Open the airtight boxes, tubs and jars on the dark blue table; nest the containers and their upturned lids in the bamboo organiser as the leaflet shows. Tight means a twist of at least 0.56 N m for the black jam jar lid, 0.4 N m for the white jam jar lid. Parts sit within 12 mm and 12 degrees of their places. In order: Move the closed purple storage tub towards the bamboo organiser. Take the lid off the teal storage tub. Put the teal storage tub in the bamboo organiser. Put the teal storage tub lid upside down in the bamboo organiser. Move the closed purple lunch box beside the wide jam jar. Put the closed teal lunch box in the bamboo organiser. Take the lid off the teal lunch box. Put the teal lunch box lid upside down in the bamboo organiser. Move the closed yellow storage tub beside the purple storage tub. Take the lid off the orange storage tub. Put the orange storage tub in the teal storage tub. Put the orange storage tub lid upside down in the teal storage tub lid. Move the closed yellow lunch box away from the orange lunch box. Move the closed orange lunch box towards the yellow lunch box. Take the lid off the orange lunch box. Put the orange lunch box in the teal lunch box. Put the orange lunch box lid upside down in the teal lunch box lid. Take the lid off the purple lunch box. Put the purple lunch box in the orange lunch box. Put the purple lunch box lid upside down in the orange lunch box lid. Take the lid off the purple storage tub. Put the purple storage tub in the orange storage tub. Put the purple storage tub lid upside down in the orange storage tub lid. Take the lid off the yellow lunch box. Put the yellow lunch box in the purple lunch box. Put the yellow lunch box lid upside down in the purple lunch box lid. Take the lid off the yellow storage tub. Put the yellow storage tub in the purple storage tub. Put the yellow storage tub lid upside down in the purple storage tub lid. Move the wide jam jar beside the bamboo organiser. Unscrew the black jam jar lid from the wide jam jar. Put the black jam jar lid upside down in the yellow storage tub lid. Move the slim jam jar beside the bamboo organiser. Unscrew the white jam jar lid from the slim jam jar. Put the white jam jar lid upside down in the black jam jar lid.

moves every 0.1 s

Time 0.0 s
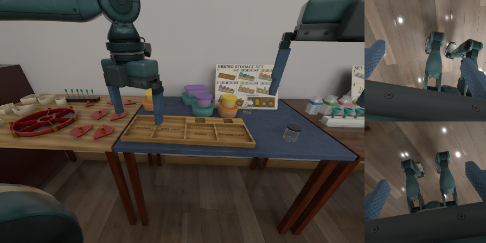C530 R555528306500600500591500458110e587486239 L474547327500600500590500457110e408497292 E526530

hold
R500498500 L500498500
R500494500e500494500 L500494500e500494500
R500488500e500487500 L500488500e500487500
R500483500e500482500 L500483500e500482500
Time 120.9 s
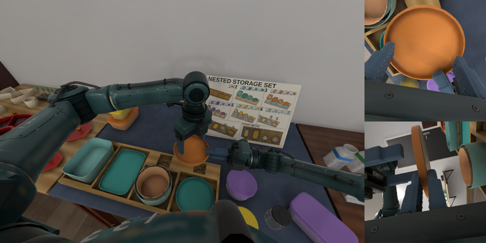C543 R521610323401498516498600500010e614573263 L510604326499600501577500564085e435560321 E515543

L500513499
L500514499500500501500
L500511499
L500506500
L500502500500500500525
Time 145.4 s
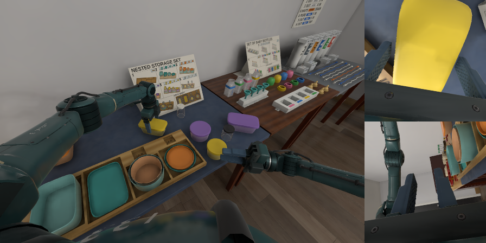C543 R534611321401498516498600500027e619570258 L464640388500600501525499597093e436566320 E515543

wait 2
L500500500
R500499500 L500499500
R500493500 L500494500
R500486500 L500487500e494491502
R500478500 L500475500e490484503
R500474500 L500466500
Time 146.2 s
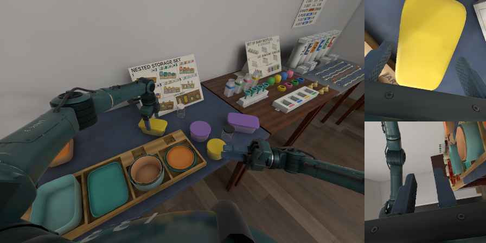C543 R534605321401498516498600500027e621567257 L464634388500600501526499597093e433563320 E515543

R500477500 L500461500
R500483500 L500462500
R501491500 L500470500
R500497500 L500481500
L500491500
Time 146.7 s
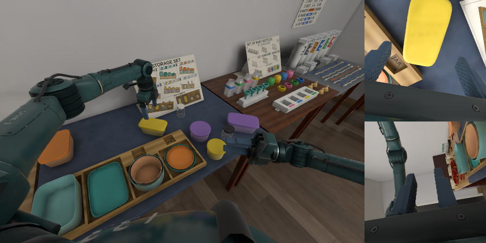C543 R534597321401498516498600500027e623563255 L464617388500600501525499597093e428555321 E515543

hold
hold
hold
B500500502
B500501506
B500502512
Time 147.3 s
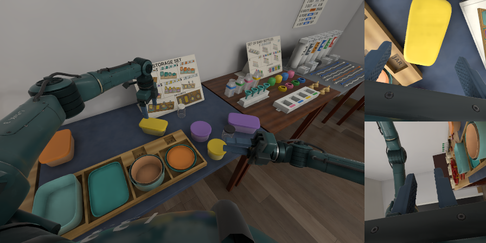C543 R534597321401498516498600501027e623563255 L464616388500600501525499597093e428555321 E515543

B500502520
B500503527
B500505532
B500506538
B500506544
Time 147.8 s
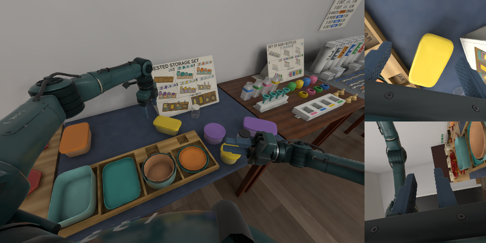C543 R534597321401498516498600500027e623563255 L464616388500600501525499597093e428555321 E515543

B500506550
B500507555
B500508560
B500509565
B499510569
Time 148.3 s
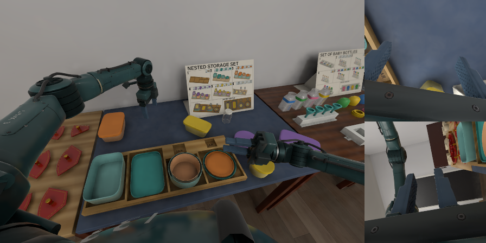C543 R534597321401498516498600500027e623563255 L464616388500600501525499597093e428555321 E515543

B499510572
B499510575
B500510577
B500511580
B499511581
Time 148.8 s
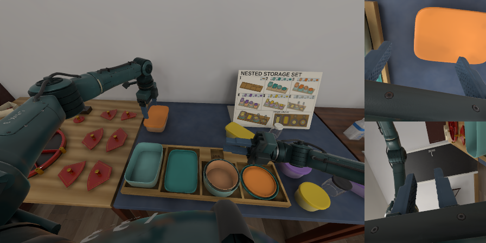C543 R534597321401498516498600500027e623563255 L464616388500600501525499597093e428555321 E515543

B499511582
B499511583
B499512583
B499512582
B500511580
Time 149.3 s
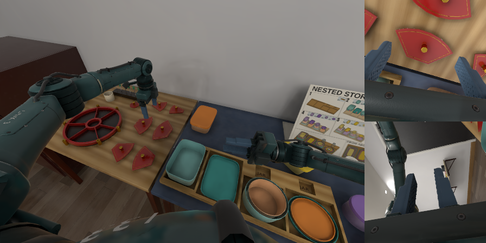C543 R534597321401498516498600500027e623563255 L464616388500600501525499597093e428555320 E515543

B500510579
B499510577
B499510574
B500510571
B500509567
